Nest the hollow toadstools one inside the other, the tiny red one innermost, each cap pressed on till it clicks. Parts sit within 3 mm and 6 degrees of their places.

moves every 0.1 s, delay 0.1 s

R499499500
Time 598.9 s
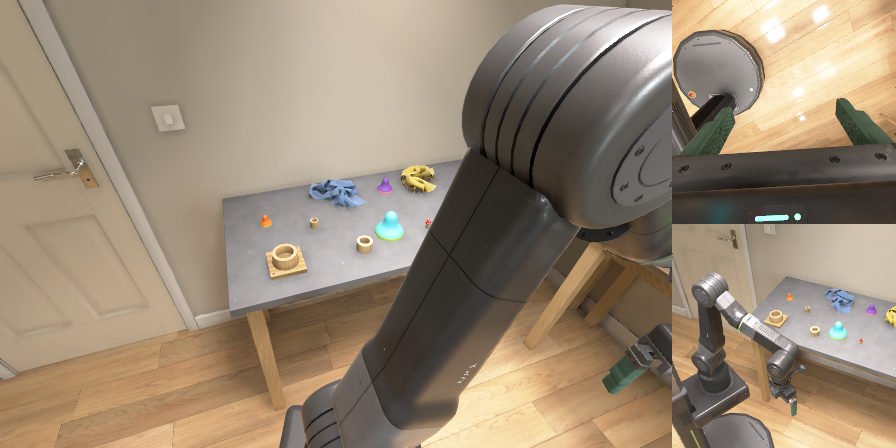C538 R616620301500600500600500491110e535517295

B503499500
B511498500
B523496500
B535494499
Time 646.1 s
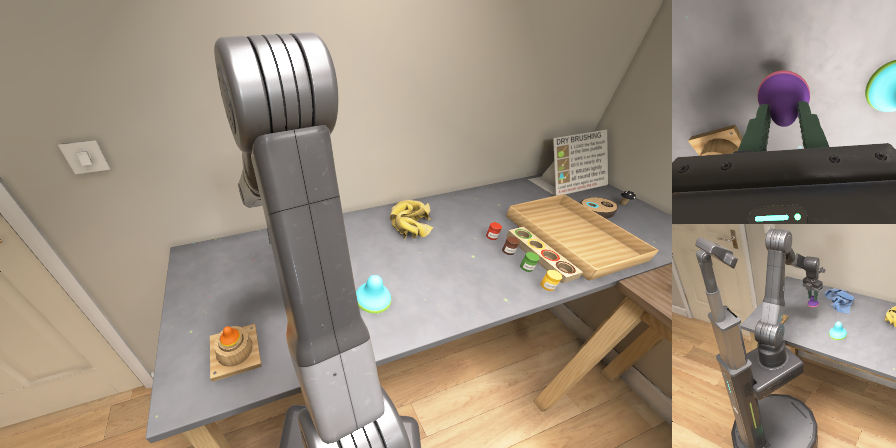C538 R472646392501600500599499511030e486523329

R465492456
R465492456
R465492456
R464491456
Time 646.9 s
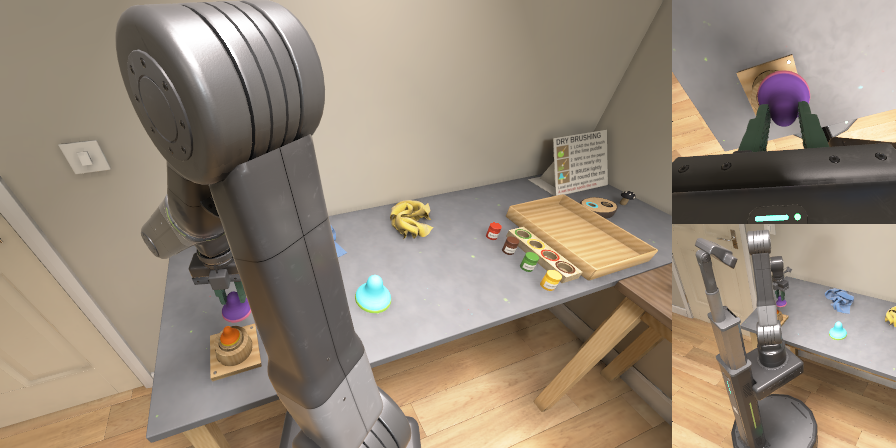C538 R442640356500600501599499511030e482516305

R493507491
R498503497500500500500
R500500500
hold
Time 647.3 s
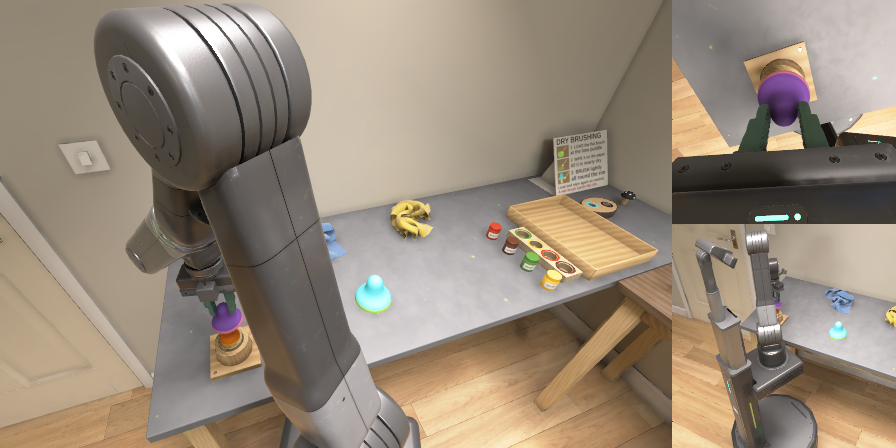C538 R439643352501600500599499511030e480517304

hold
hold
hold
R502500500
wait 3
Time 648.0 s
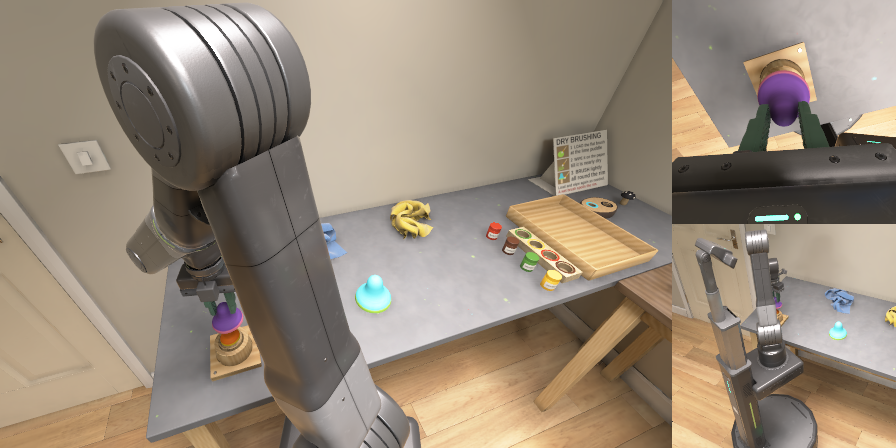C538 R439643353501600500599499511030e480517304

R501507496
R500514492
R499520492
R500523495
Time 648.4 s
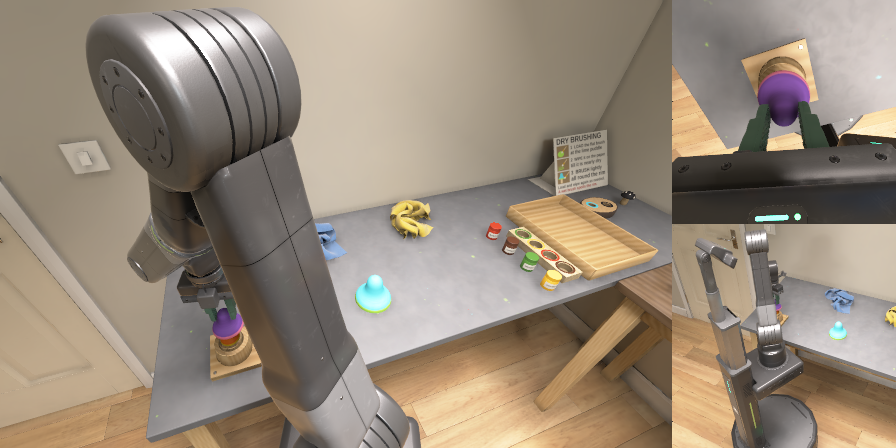C538 R439647351501600500599499511030e478517305

R501521498
R501517499
R501513500
R501511500
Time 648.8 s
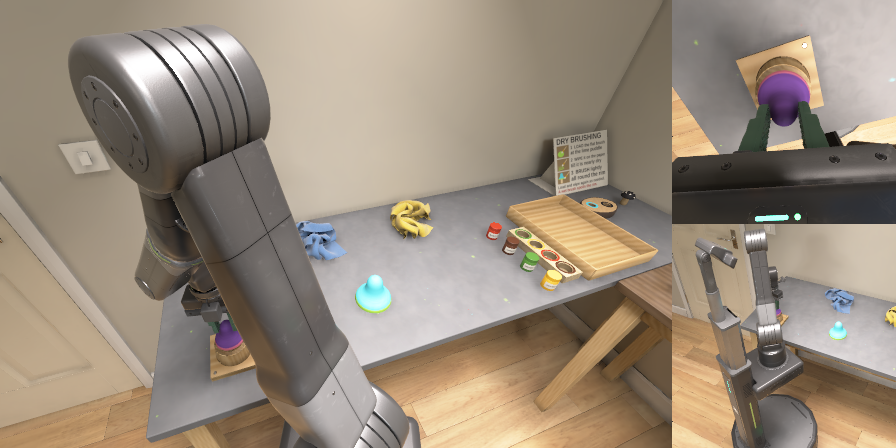C538 R439656350501600500599499511030e472520308

R501510500
R501508499
R501508499
hold
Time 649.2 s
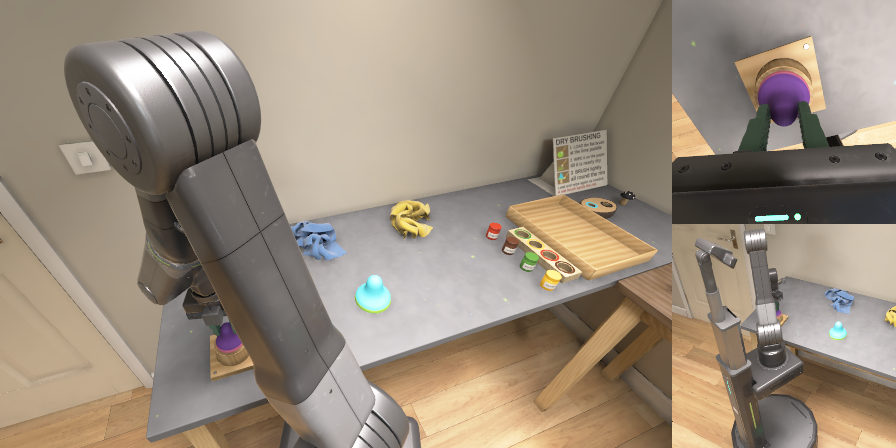C538 R439658350500600501599500511030e469521310

R501504500
R501500500
R502499500
hold
hold
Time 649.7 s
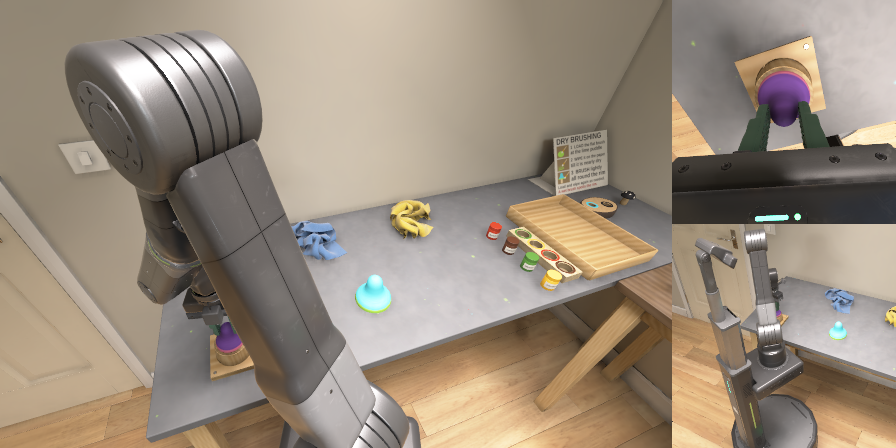C538 R439657350500600500599500512030e470521310

hold
R501499500500500500515
R501499499500500500514
hold
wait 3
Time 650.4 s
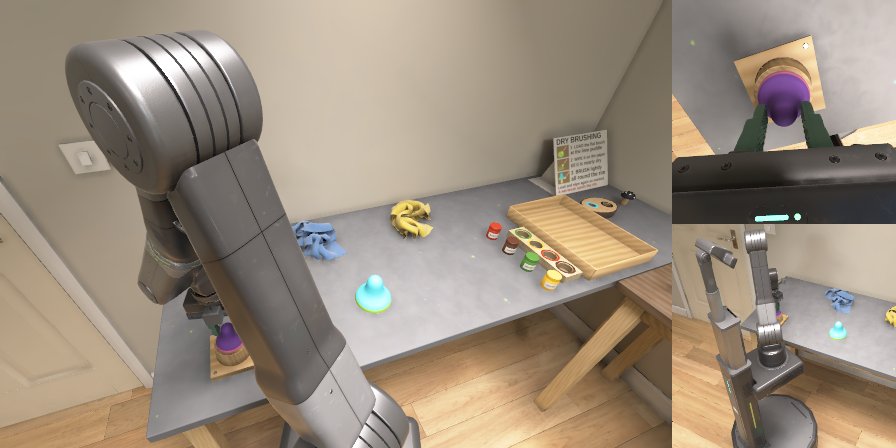C538 R439657350500600500599500511045e470521310

R501495500
R501486500
R503479501
R508476503
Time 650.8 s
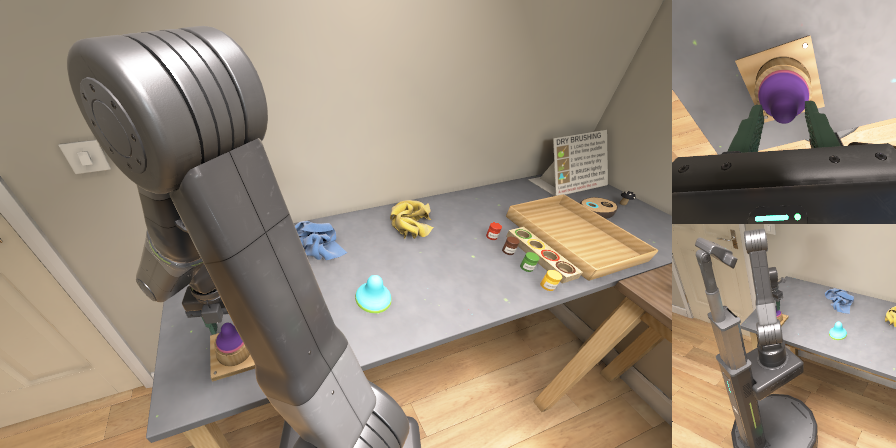C538 R439655350500600500599500512044e472520308

R519480509500500500503
R534486516
R545493521500500500511
R550498523
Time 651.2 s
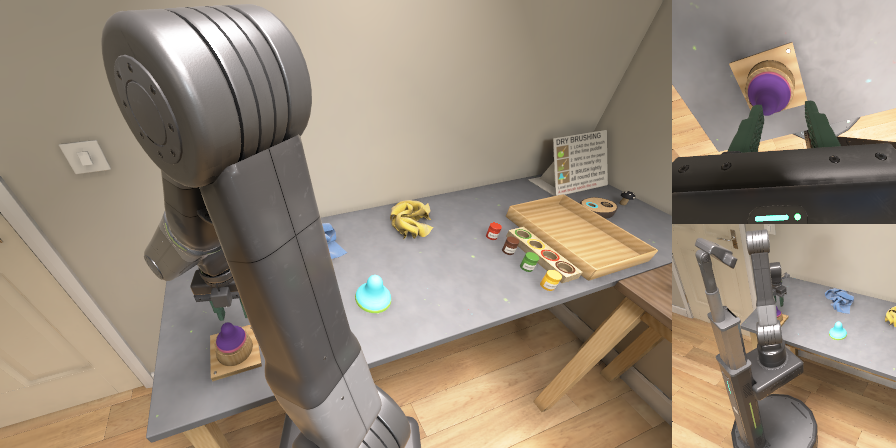C538 R447646354500600500599500512044e482517306

R552501523500500500509
R552502523
R551503523500500499506
R551503523
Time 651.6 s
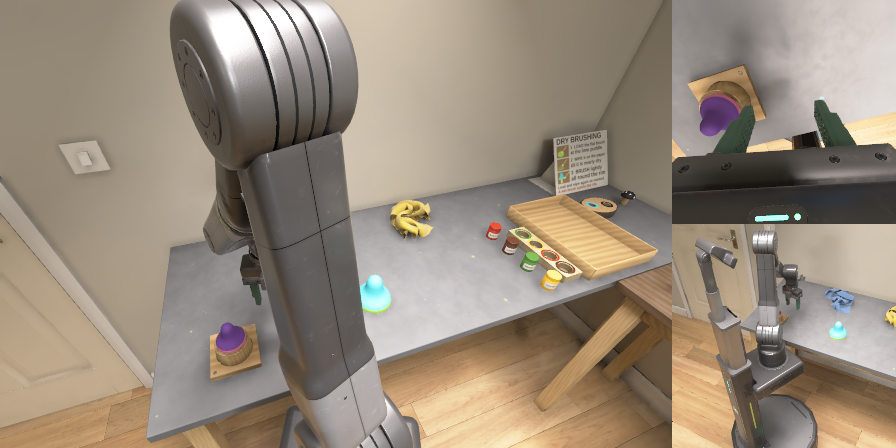C538 R468646364499600500599501512064e489516309

R552503524501500499503
R552503524
R551502524
R551502524
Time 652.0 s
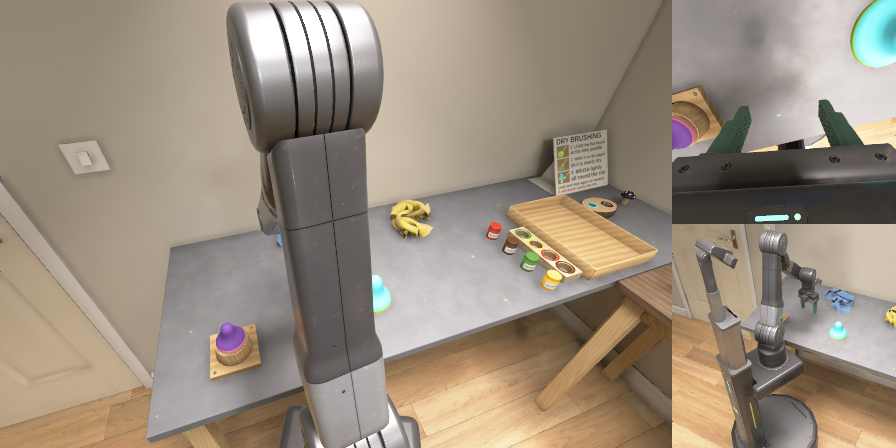C538 R490647374499600500599501512073e495517316

R551503523500500500500
R551504523
R549507522
R544510521
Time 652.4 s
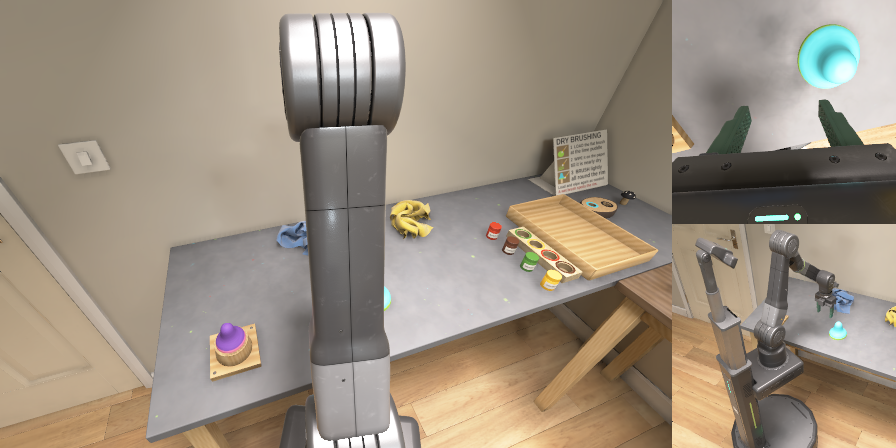C538 R511649384499600500599501511073e502519325

R534512516
R520513509
R509510504
hold
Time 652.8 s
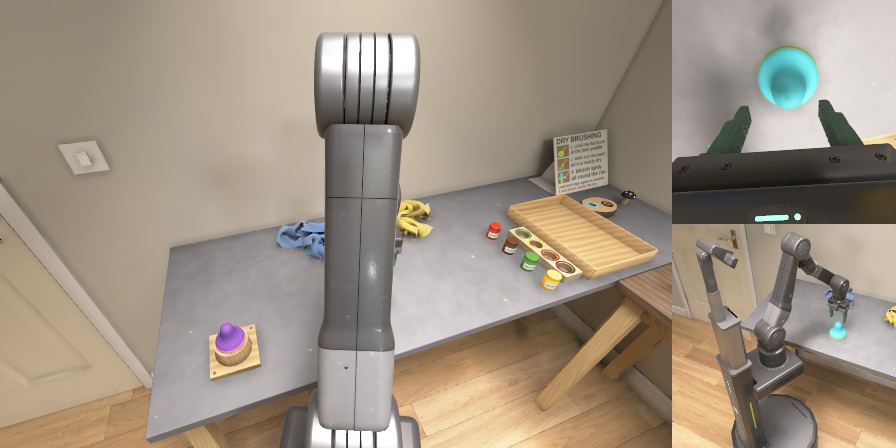C538 R526653391499600500599501512073e508524334

hold
hold
R500500499
hold
R499500498
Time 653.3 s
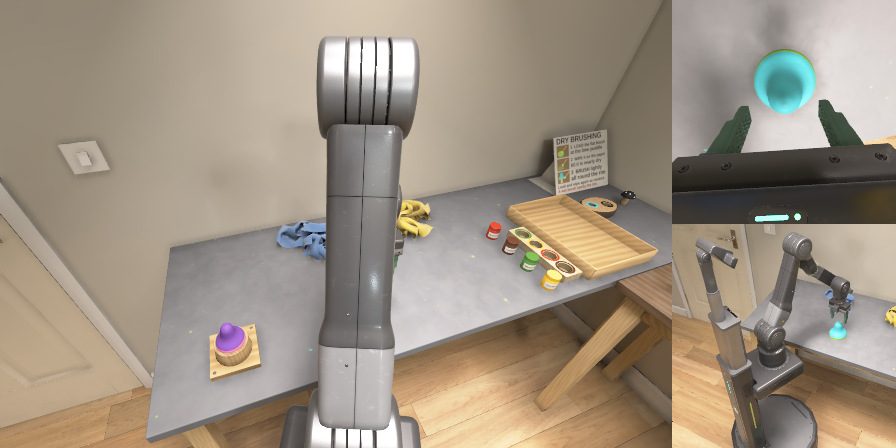C538 R527655391499600500599501512073e508524336

hold
hold
hold
R500507499
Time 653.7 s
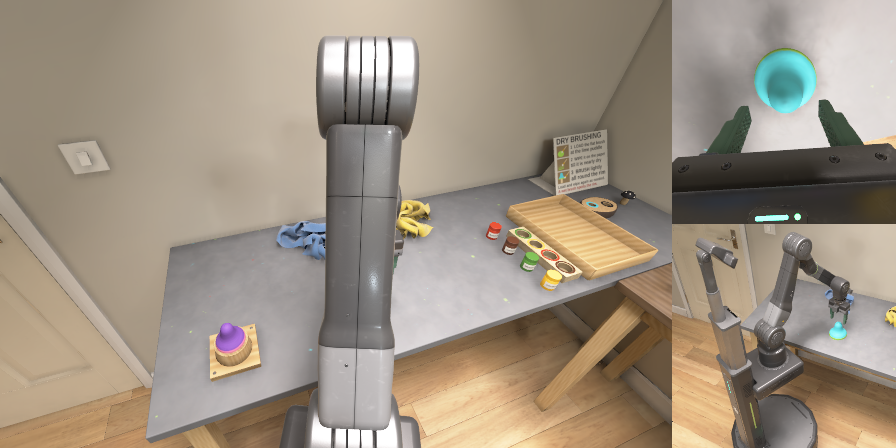C538 R526655391499600500599501512073e508524335

R500515499
R500522499500500499500
R500524499
R500520499
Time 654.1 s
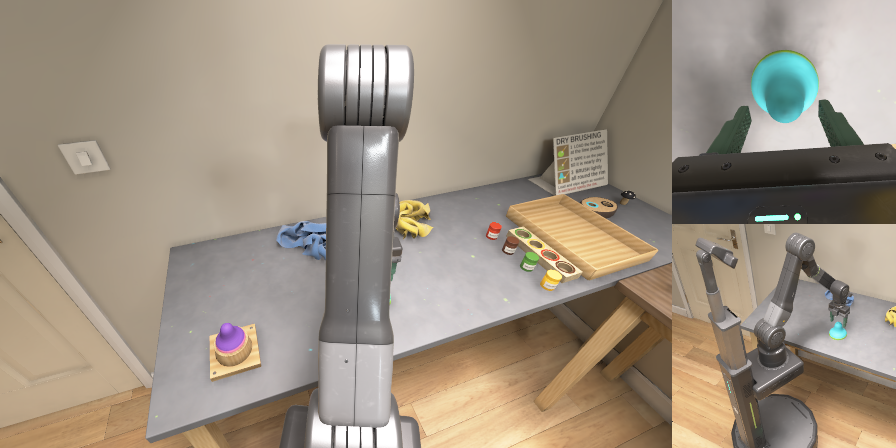C538 R526662391500600500599500512073e508527340

R500513499
hold
hold
hold
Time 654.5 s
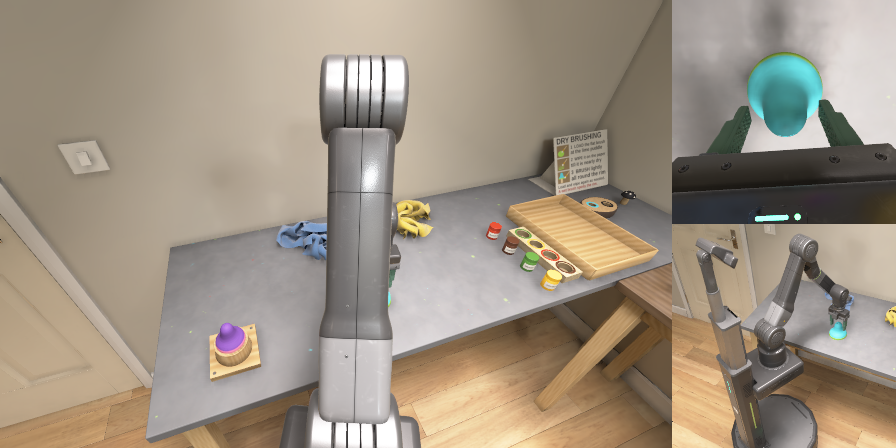C538 R526667391500600500599500512073e508530345

hold
R500500499500500500464
R500500499
hold
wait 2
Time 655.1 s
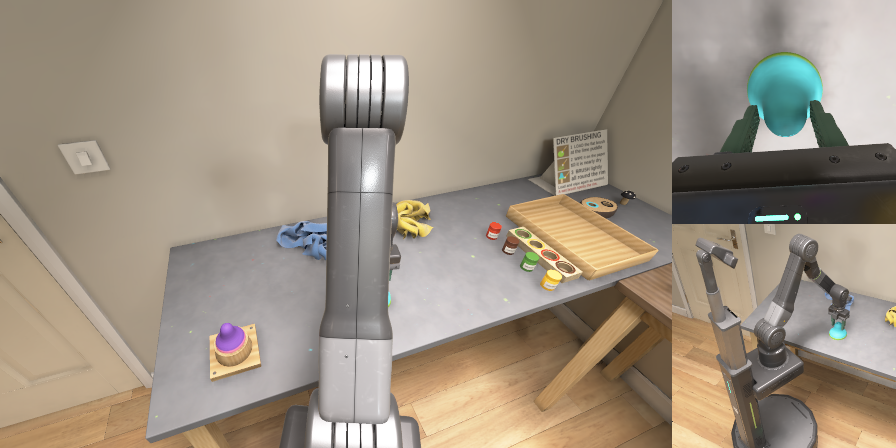C538 R526667391500600500599500512048e508530345

hold
R499498499
R497490498
R493481496
R480473491
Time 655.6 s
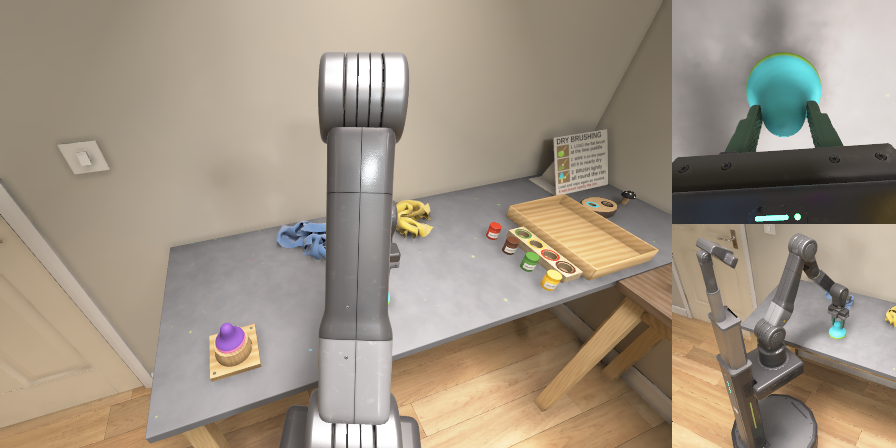C538 R525664390500600500599500512048e508529343

R466470486
R456472481
R452476479
R450480479
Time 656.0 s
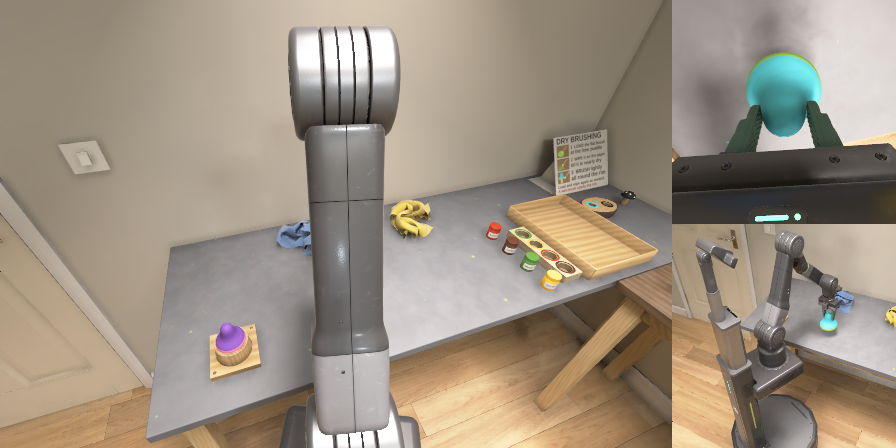C538 R511653384501600500599499511048e502522330

R450481479
R450481478500500501500
R450481478
R450482479
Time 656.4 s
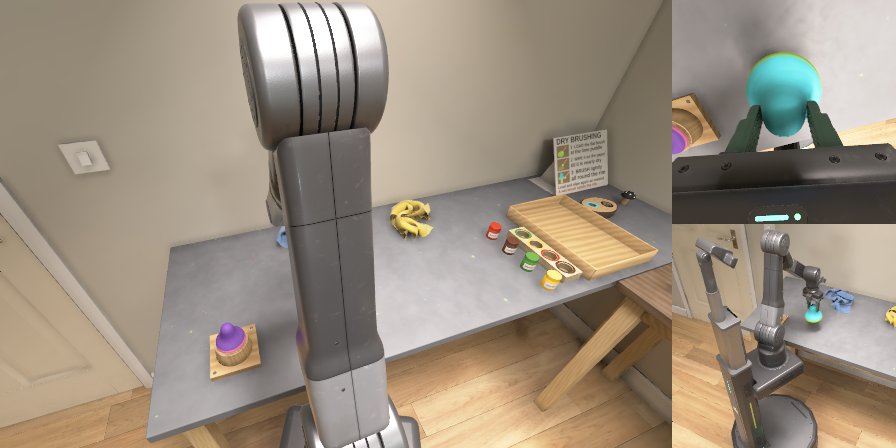C538 R489645375501600501599499511048e495517316

R449482479
R449482479
R449482479
R449483479
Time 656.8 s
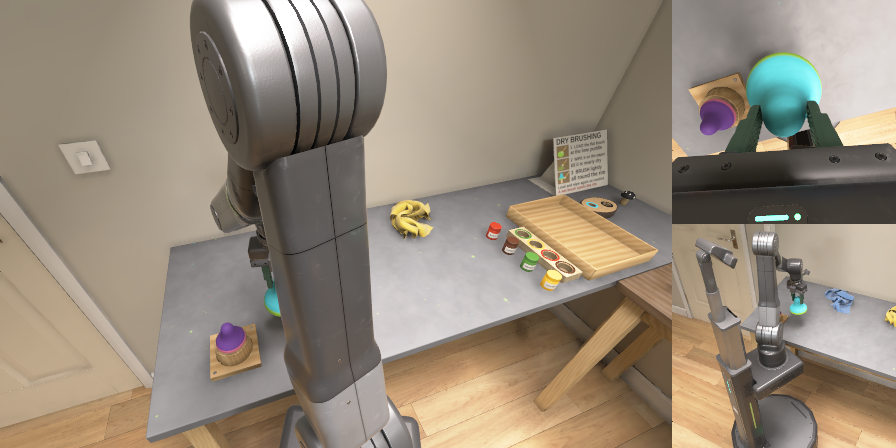C538 R468637367501600501599499511048e493515305

R450486479
R453492481
R458498484
R472505489
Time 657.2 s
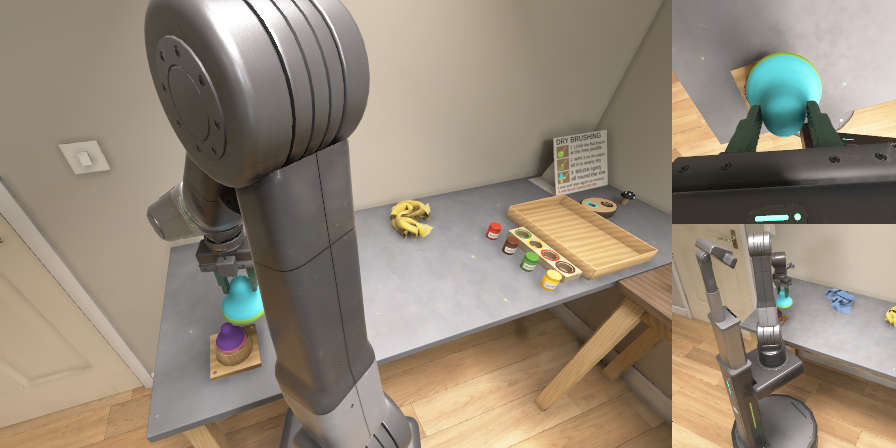C538 R447632358501600501599499512048e489514301

R486510494
R496508498
hold
hold
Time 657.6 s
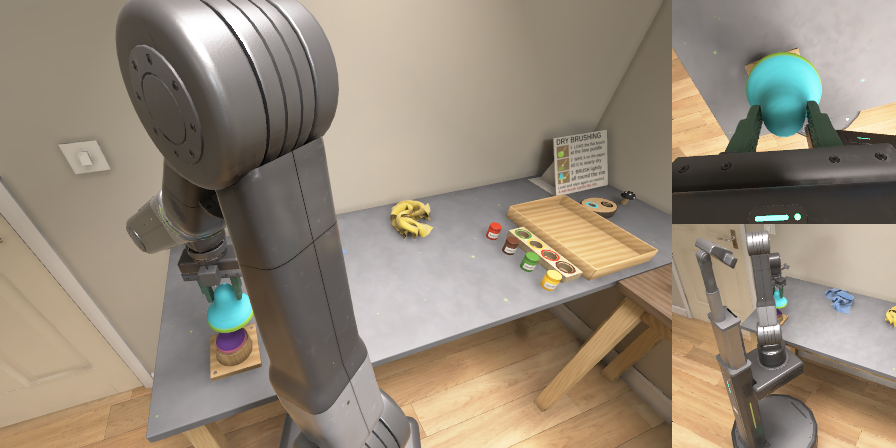C538 R441635356500600500599500512048e485515302

hold
R500499500
hold
R500502496
R498508491
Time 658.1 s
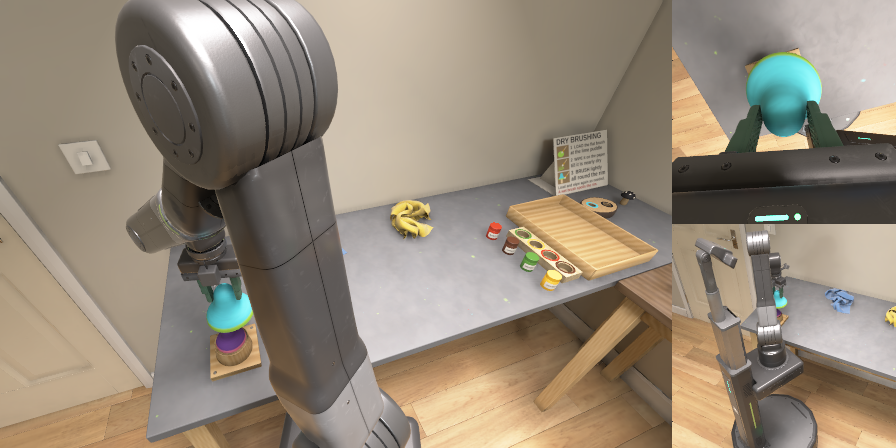C538 R441635356500600500599500511048e485515302

R496515487
R496523486
R497526488
R499526494
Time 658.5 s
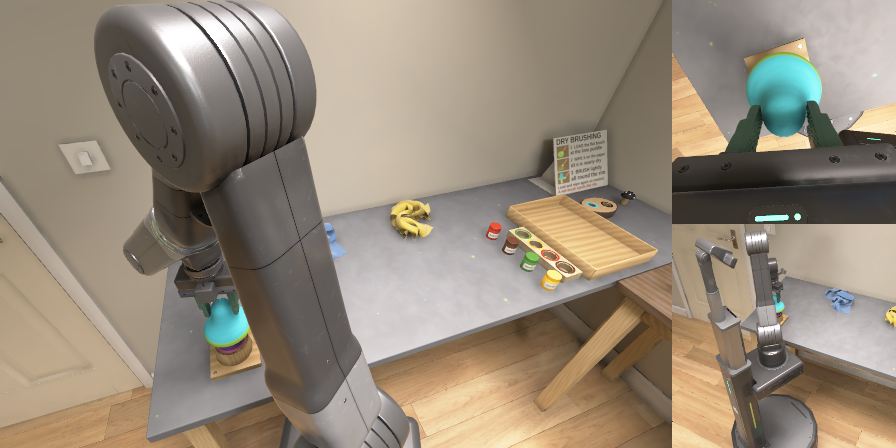C538 R439643351500600500599500511048e481516303

R500522498
R501517500
R501513500
R501511500
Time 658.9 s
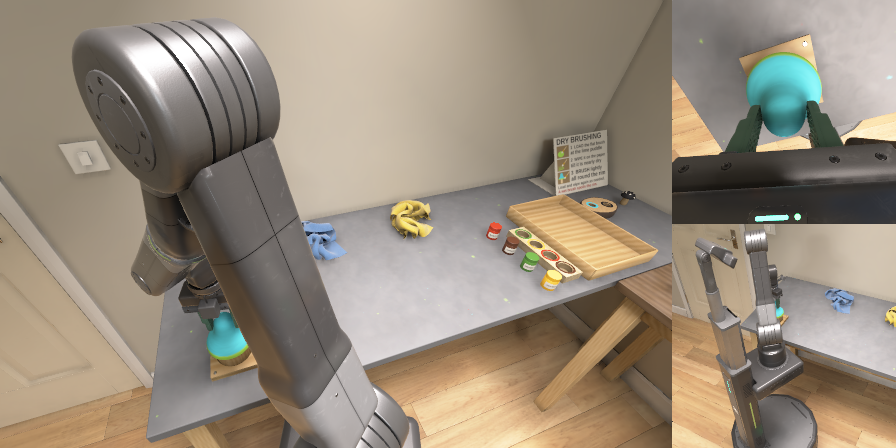C538 R439652350500600500599500512048e474519307

R502510500
R501507500
R501507499
R501508499
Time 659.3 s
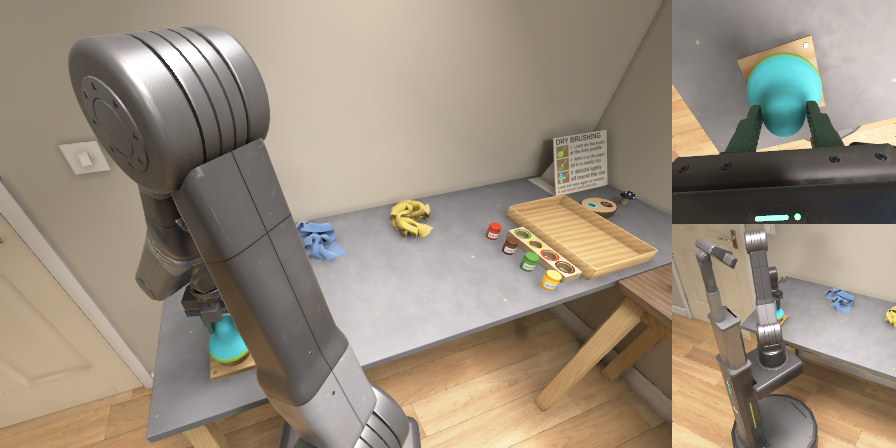C538 R438655350500600500599500512048e471520309

R501505499
R501501499
R501499499
hold
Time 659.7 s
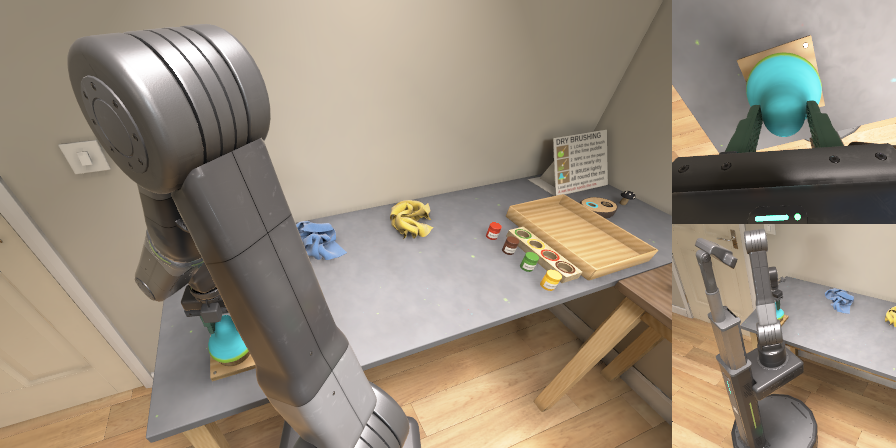C538 R439655350500600501599500511048e472520308

hold
R501499500500500500515
R501499500500500500513
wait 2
R501498499
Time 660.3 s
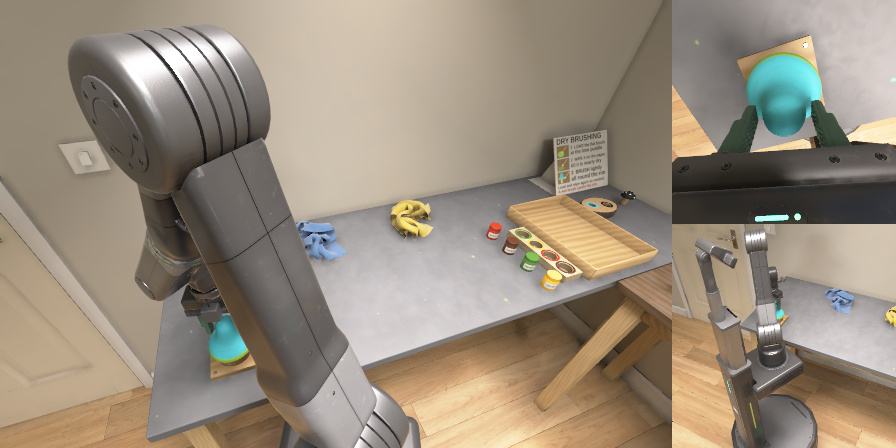C538 R439655350500600500599500511063e472520308

R501491500
R501481500500500500509
R502467499
R504457496500500501539
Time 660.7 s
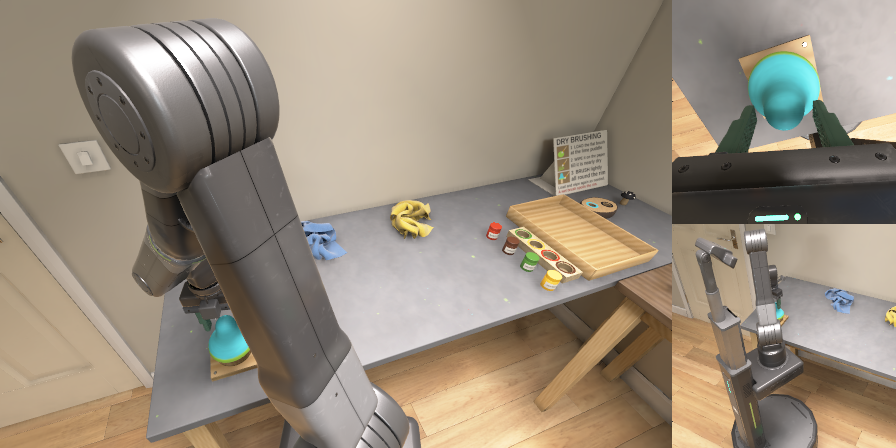C538 R439651350500600500599500511061e475519306

R508456492
R511462490
R509472492
R507482494
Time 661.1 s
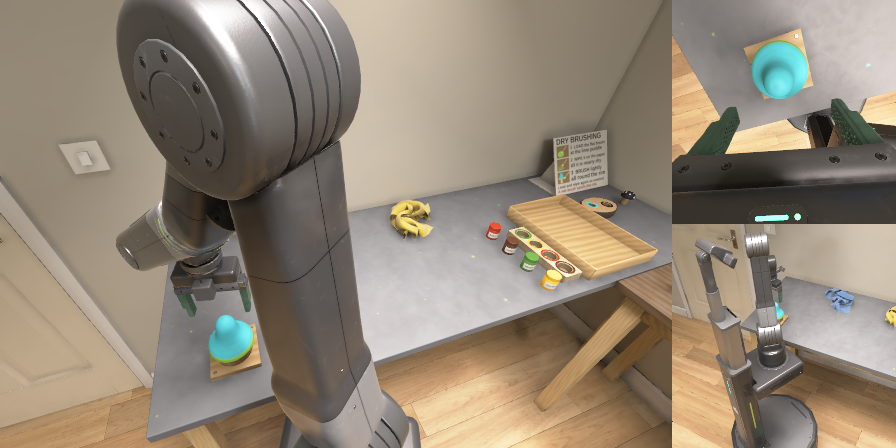C538 R442633347499600500599501511100e490514296

R504492497
hold
hold
hold
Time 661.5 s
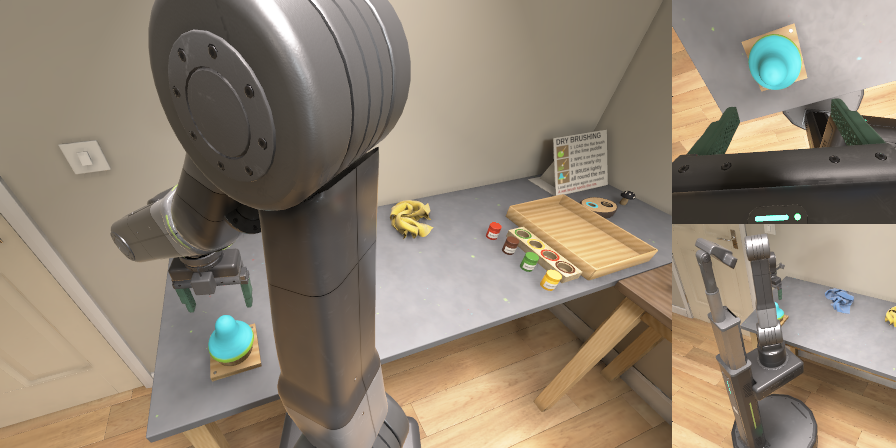C538 R443628345499600500599501511100e495513293

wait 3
R501499501
hold
R501500500
hold
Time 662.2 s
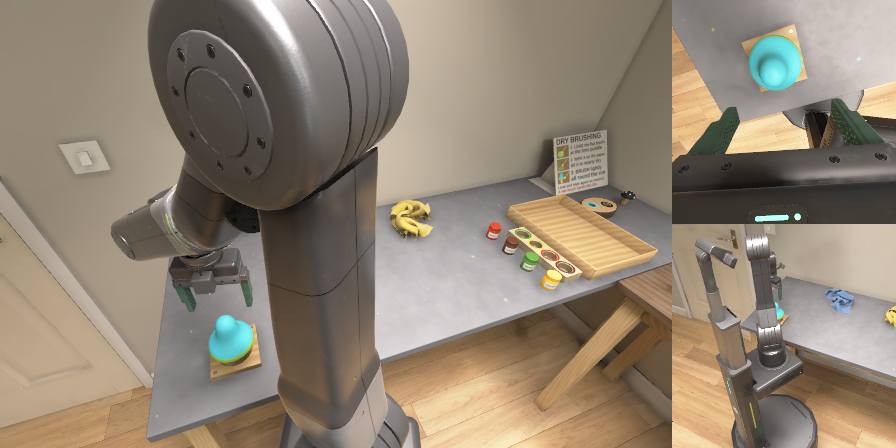C538 R443628346500600500599500511100e495513293

hold
hold
hold
hold
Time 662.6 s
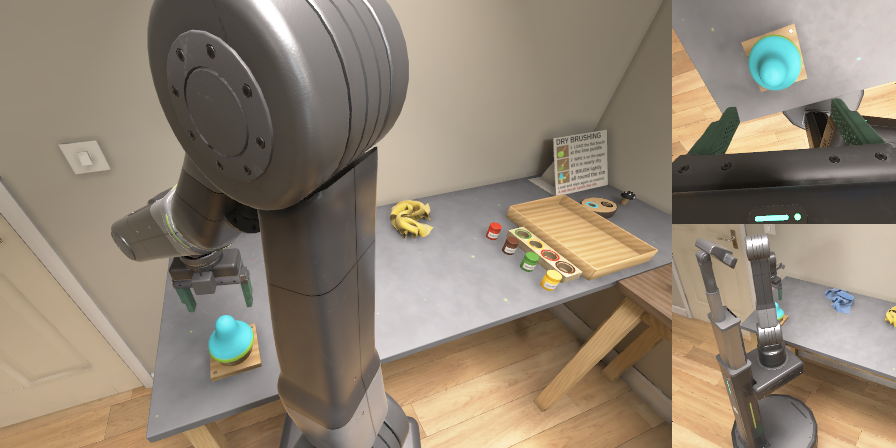C538 R443629346500600500599500511100e495513293

hold
hold
hold
hold
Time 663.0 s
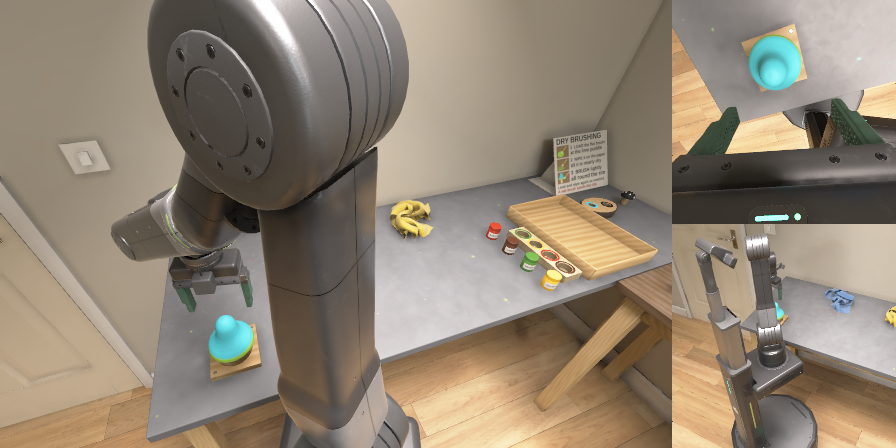C538 R443629346500600500599500511100e495513293

done
